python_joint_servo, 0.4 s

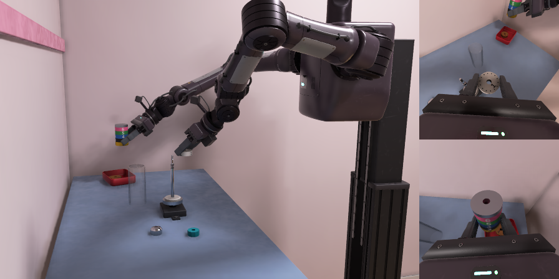R joints 87 57 -113 73 -9 5 -87, 729 -351 170, 77 27 -58, 33 -94 0, 47. L joints 105 19 -123 112 -27 -33 -47, 511 -71 188, 58 -44 -68, -60 -80 -1, 46. Torso joints 797. Base. Camera 577 1167 452, -12 -98 -18, -99 12 1
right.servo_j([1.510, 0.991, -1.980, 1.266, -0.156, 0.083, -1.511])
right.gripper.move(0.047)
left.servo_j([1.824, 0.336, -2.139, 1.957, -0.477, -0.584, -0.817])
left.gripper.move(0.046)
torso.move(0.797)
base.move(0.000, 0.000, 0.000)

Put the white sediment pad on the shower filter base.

right.servo_j([1.591, 1.135, -1.983, 1.564, -0.220, 0.028, -1.583])
right.gripper.move(0.038)
left.servo_j([1.899, 0.553, -2.178, 1.932, -0.339, -0.267, -1.151])
left.gripper.move(0.037)
